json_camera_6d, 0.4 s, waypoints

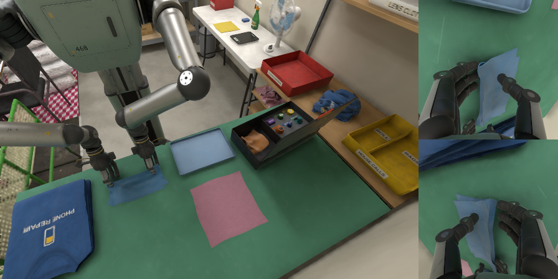R -436 179 842, 13 83 54, -33 -48 82, 35, tips 0 -27 145, 23 25 146, 0 25 147, -23 26 147. L -261 131 875, 13 83 54, 33 48 -81, 35, tips 0 26 145, 23 -26 147, 0 -26 146, -23 -26 147. Base. Camera 820, 0 -59 -81
{"right": {"position": [-0.436, 0.179, 0.842], "rotation": [-0.935, 0.281, -0.215, -0.330, -0.476, 0.815], "gripper": 0.035, "thumb": [0.000, -0.027, 0.145], "index": [0.023, 0.025, 0.146], "middle": [0.000, 0.025, 0.147], "ring": [-0.023, 0.026, 0.147]}, "left": {"position": [-0.261, 0.131, 0.875], "rotation": [0.936, -0.284, 0.209, 0.328, 0.482, -0.812], "gripper": 0.035, "thumb": [0.000, 0.026, 0.145], "index": [0.023, -0.026, 0.147], "middle": [0.000, -0.026, 0.146], "ring": [-0.023, -0.026, 0.147]}, "base": [0.000, 0.000, 0.000]}

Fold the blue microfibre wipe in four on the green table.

{"right": {"position": [-0.439, 0.170, 0.844], "rotation": [-0.935, 0.285, -0.210, -0.334, -0.512, 0.792], "gripper": 0.036, "thumb": [0.000, -0.028, 0.145], "index": [0.023, 0.026, 0.147], "middle": [0.000, 0.025, 0.146], "ring": [-0.023, 0.025, 0.146]}, "left": {"position": [-0.266, 0.119, 0.878], "rotation": [0.936, -0.283, 0.209, 0.334, 0.527, -0.782], "gripper": 0.036, "thumb": [0.000, 0.028, 0.145], "index": [0.023, -0.026, 0.147], "middle": [0.000, -0.026, 0.147], "ring": [-0.023, -0.026, 0.147]}, "base": [0.000, 0.000, 0.000]}
